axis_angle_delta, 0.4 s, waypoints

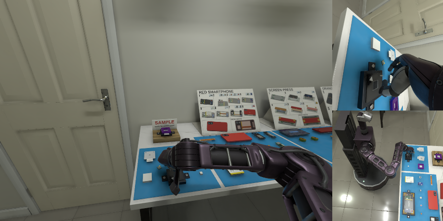R 493 -86 33, 34 -32 -89, 71 71 1, 16, tips 14 20 91, 14 59 92, 6 37 62, -8 34 56, -18 33 50. Base. Camera 143 -16 408, 93 -14 -35, -15 -99 0

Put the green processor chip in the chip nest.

position: 0.9 1.0 0.0; rotation: 0.20 0.13 -0.97 26.9; gripper: 1.5; thumb: 0.0 0.0 0.0; index: 0.0 0.0 0.0; middle: 0.0 0.0 0.0; ring: 0.0 0.1 0.0; little: 0.0 0.0 0.0
base: 0.0 0.0 0.0
